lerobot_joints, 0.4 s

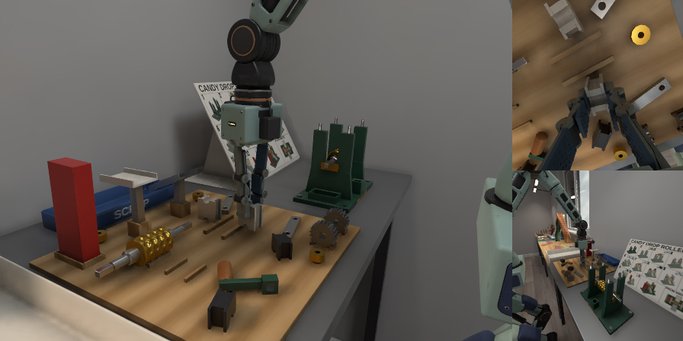R joints -6 27 -6 117 4 37 11, 458 10 68, 0 0 -100, -24 -97 0, 22. Torso joints 327. Base. Camera 150 548 312, 47 -84 -28, -87 -49 3
{"j1.pos": -6.1, "j2.pos": 26.7, "j3.pos": -5.6, "j4.pos": 116.5, "j5.pos": 4.3, "j6.pos": 37.1, "j7.pos": 11.3, "grip.pos": 16, "t1.pos": 326.5, "forward.pos": 0.0, "left.pos": 0.0, "turn_left.pos": 0.0}

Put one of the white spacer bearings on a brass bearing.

{"j1.pos": -6.4, "j2.pos": 24.5, "j3.pos": -5.9, "j4.pos": 115.8, "j5.pos": 3.8, "j6.pos": 40.1, "j7.pos": 11.6, "grip.pos": 9, "t1.pos": 326.5, "forward.pos": -0.1, "left.pos": -0.1, "turn_left.pos": 0.0}
